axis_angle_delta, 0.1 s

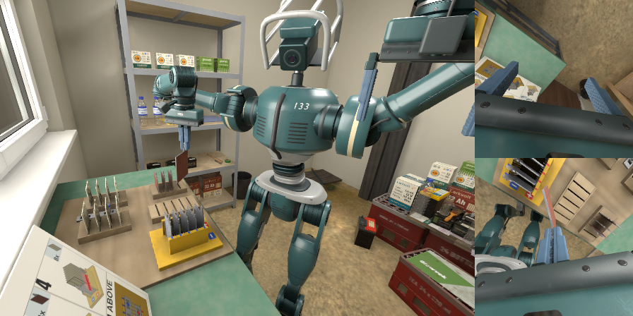R 323 -231 1132, 0 -2 -100, 39 -92 2, 2. L 372 309 1306, 0 0 -100, 0 100 0, 110. Base. Camera 755 288 1350, -76 -54 -36, -59 80 5

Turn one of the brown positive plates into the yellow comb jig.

right position: 2.2 3.6 -0.2; rotation: 0.02 0.00 1.00 24.5; gripper: 0.0
left position: 0.0 0.0 0.0; rotation: -0.89 0.45 -0.10 0.1
base: 0.0 0.0 0.0
